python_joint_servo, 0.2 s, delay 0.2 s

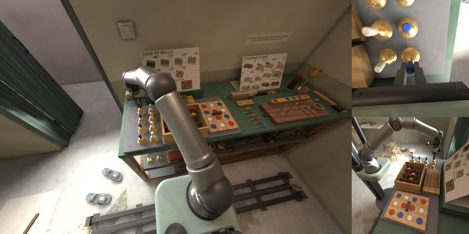R joints -22 51 6 66 -5 64 28, 632 281 111, 0 0 -100, 0 100 0, 16. Torso joints 516. Camera 7 136 702, 62 -12 -77, -18 -98 0
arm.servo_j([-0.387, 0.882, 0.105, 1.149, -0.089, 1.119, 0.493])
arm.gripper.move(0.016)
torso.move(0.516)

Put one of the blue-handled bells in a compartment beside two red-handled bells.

arm.servo_j([-0.349, 0.741, 0.108, 1.169, -0.077, 1.239, 0.455])
arm.gripper.move(0.000)
